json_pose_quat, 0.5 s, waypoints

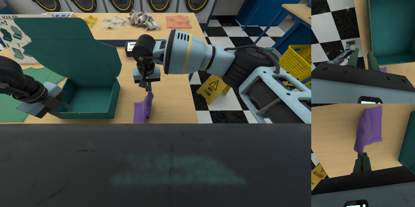R 460 38 141, 0 1 -100, -13 99 1, 3. L 316 372 170, 0 1 -100, 93 -36 -1, 27. Base. Head 0 60. Camera 132 0 559, 50 0 -87, 0 -100 0
{"right": {"position": [0.460, 0.038, 0.141], "rotation": [0.002, -0.066, 0.998, 0.005], "gripper": 0.003}, "left": {"position": [0.316, 0.372, 0.170], "rotation": [0.004, -0.826, -0.564, 0.000], "gripper": 0.027}, "base": [0.000, 0.000, 0.000], "head": [-0.001, 1.049]}

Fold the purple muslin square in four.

{"right": {"position": [0.478, -0.029, 0.121], "rotation": [0.001, 0.119, 0.993, 0.005]}, "left": {"position": [0.316, 0.372, 0.171]}}
